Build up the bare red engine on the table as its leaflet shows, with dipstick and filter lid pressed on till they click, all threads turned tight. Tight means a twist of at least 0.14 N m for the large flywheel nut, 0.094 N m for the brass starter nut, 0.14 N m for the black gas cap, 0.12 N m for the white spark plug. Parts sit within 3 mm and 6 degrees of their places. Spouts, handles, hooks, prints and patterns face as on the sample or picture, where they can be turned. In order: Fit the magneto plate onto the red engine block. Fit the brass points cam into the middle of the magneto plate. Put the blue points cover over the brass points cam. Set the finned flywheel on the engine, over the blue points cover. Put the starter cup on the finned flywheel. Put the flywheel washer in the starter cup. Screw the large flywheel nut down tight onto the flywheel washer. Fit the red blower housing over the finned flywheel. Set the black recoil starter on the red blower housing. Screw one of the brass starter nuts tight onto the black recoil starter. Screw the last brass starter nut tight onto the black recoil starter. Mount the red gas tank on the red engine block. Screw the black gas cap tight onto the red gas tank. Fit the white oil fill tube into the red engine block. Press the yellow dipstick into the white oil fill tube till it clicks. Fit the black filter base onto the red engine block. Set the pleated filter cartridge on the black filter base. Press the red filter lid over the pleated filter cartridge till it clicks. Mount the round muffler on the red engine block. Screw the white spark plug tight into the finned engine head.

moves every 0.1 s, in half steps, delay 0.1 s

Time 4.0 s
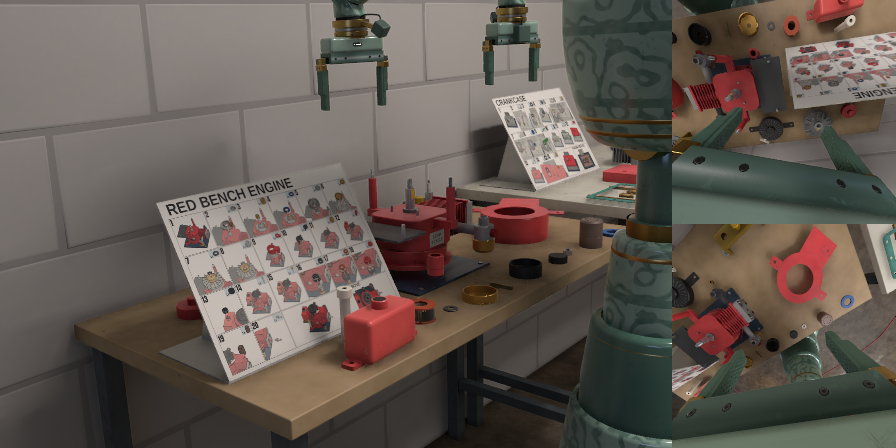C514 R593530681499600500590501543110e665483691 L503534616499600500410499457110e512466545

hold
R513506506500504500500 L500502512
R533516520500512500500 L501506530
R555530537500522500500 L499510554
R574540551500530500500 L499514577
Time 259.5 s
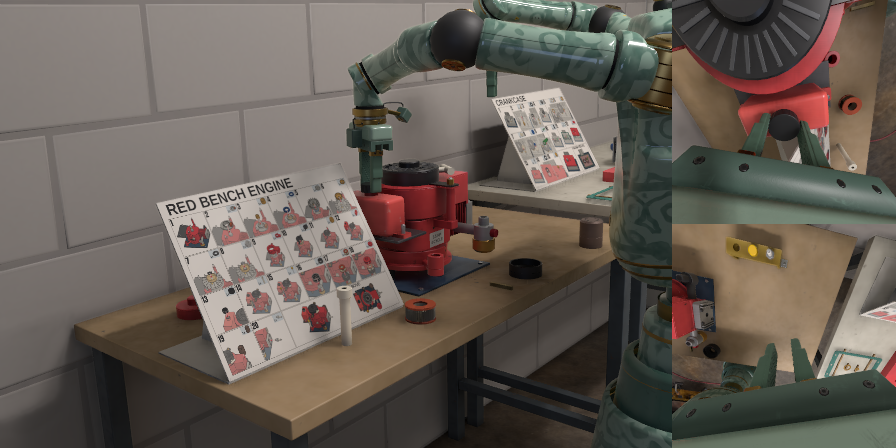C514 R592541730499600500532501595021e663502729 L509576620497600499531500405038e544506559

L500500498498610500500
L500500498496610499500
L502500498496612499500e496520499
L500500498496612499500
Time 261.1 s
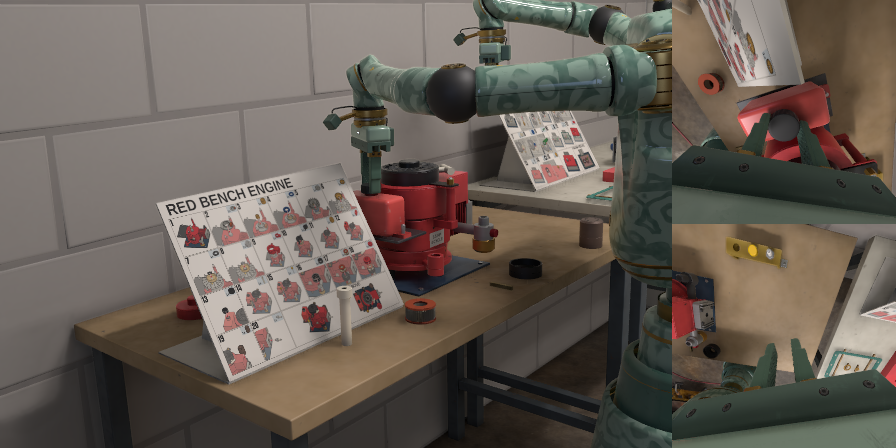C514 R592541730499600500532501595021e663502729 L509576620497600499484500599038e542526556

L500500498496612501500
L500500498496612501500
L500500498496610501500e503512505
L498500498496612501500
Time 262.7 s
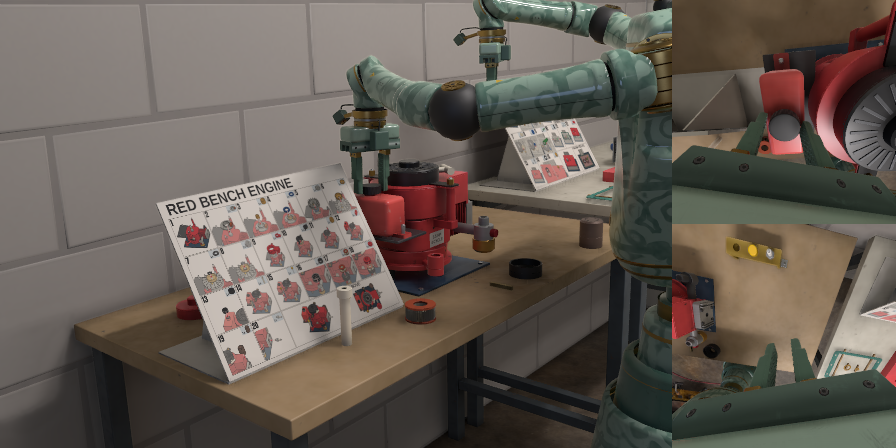C514 R592541730499600500532501595021e663502729 L509577620497600499583503556046e543532557

L500498498502396500500
L500500500502396500500
L502498500504396503500
L502498498504396503500
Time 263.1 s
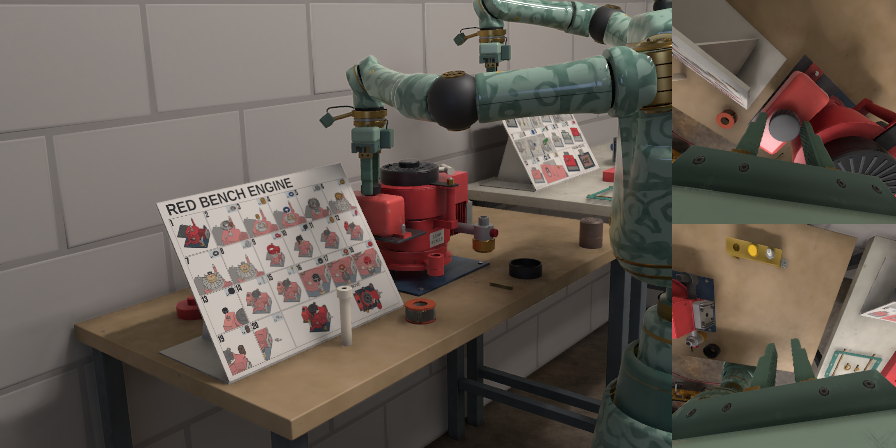C514 R592541729499600500532501595021e663502729 L509577620497600499519502598046e543528556

L500498498502396500500
L500500500502396498500e500474500
L502498500504396501500
L500498498502396500500
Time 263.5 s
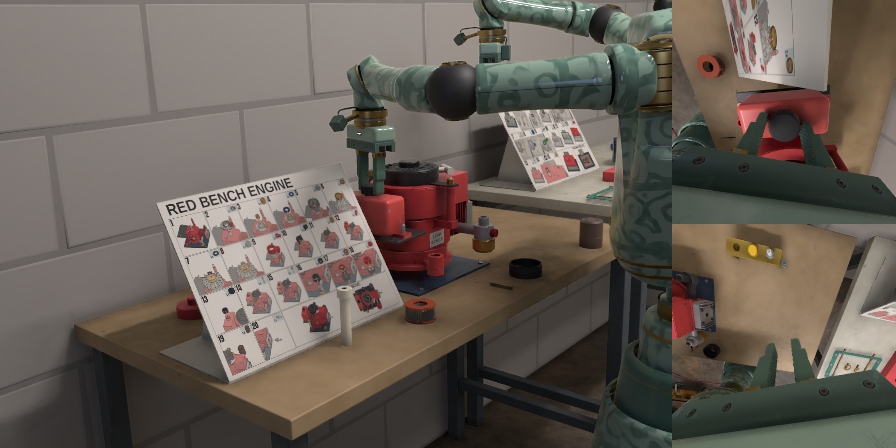C514 R592541729499600500532501595021e663502729 L509577620497600499444499583046e542524556

L502498500502396500500
L502498500504396501500
L500498500504404501500
L500498498502440500500
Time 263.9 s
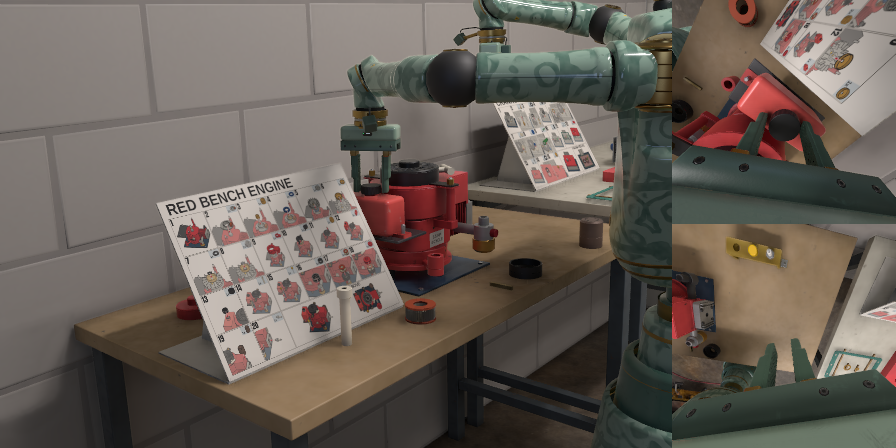C514 R592541730499600500532501595021e663502729 L509577620497600499402497519046e542519555

L502500500500478500500
hold
hold
L500498498500504500460
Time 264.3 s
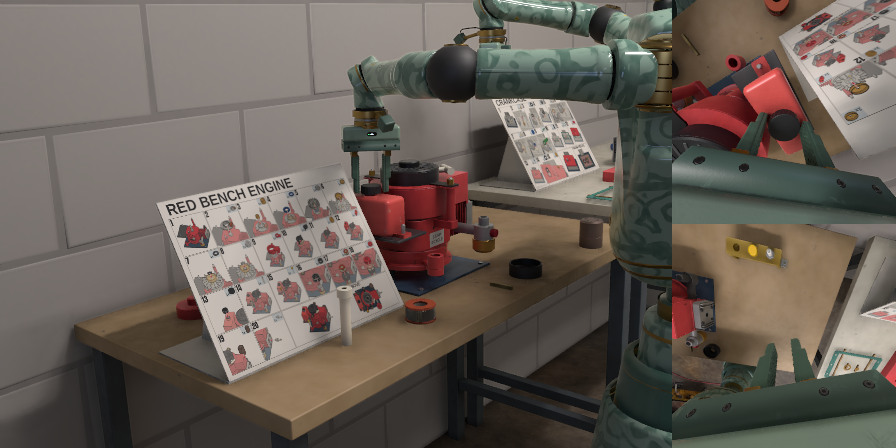C514 R592541729499600500532501595021e663502729 L509577620497600499400497491046e542518556

L500498498500512500460
L502500498498544500461
L502500498498580500500
L500500498498600500500
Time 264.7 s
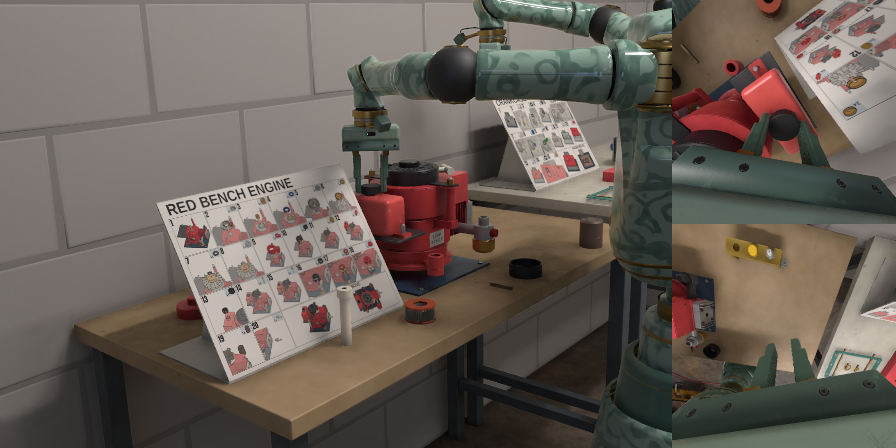C514 R592541730499600500532501595021e663502729 L509577620497600499400497506039e542519556

L500500498496606499500e500516502
L500500498496606499500
L502500498496606499500
L500500498494604499500
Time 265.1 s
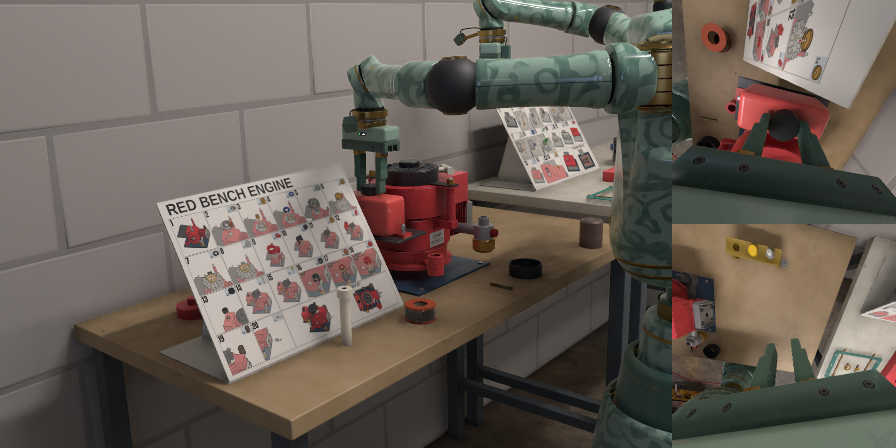C514 R592542730499600500532501595021e663502729 L509577620497600500433498574039e542523555

L500500498494606499500
L500502498496606499500
L501502496496606501500
L501502496496604501500
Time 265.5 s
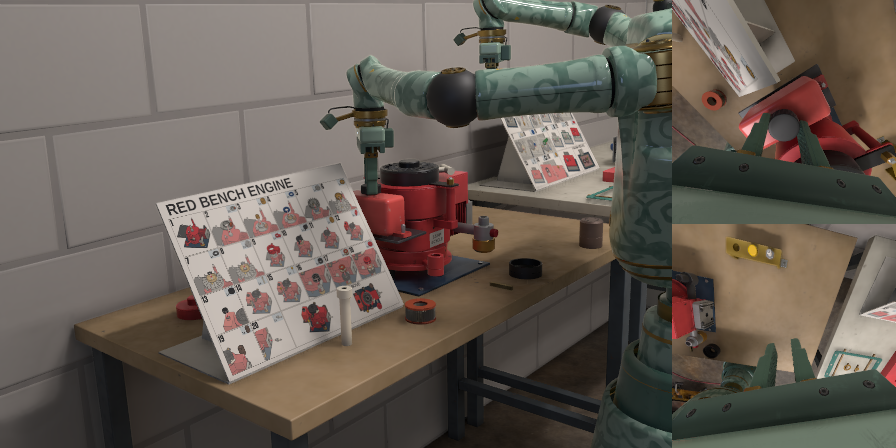C514 R592541730499600500532501595021e663502729 L509577621497600500506500600039e542528556

L499500496494604501500
L499500496494606501500
L499500496496606501500e503512507
L499500496496606501500
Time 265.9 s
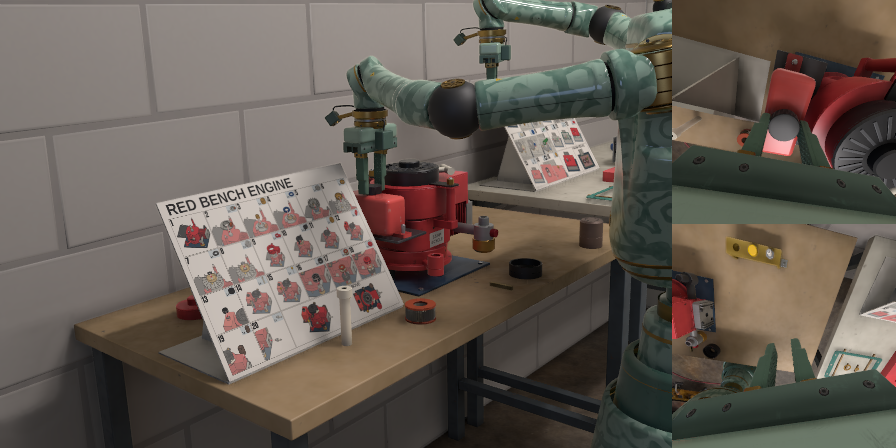C514 R592542730499600500532501595021e663502729 L510577621498600500575502566038e543533557

L499500496495598503500
L498502498497562504500
L496502497
hold
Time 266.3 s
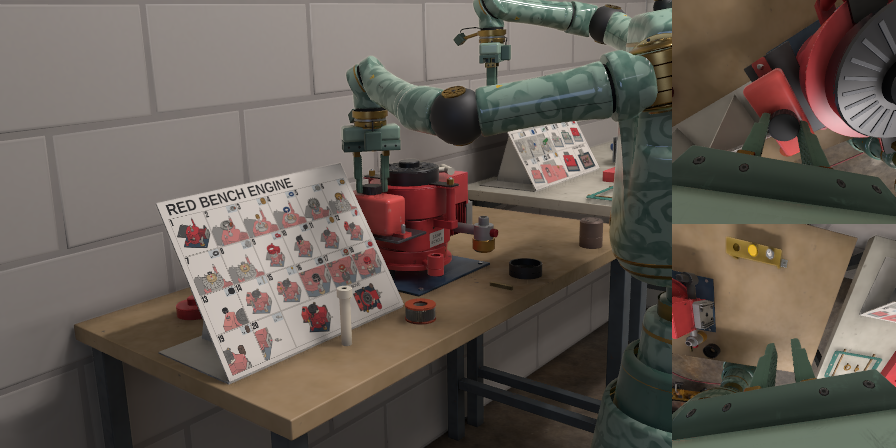C514 R592541730499600500532501595021e663502729 L510577621498600500600502506038e544535558

hold
L500500500500500500500
hold
hold
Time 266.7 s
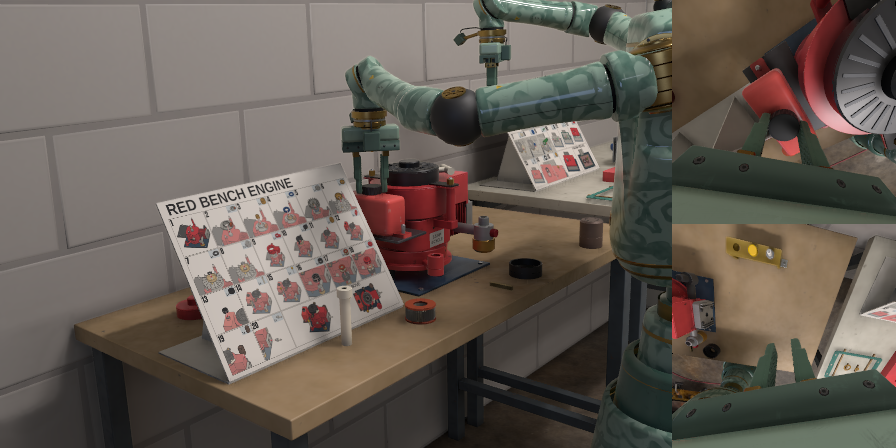C514 R592542730499600500532501595021e663502729 L509577620499600500600501504038e544535558

hold
L500500498499496504510
L498500498499488504508
L498500498499456504500
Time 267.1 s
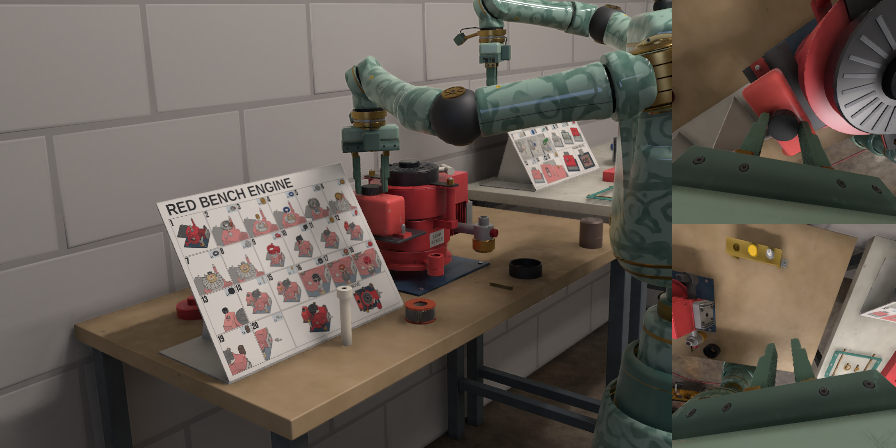C514 R592541729499600500532501595021e663502729 L509577620498600499600502505048e544535558

L500498498502420502500
L502498500504402501500
L500498500504396501500
L500498500502394500500
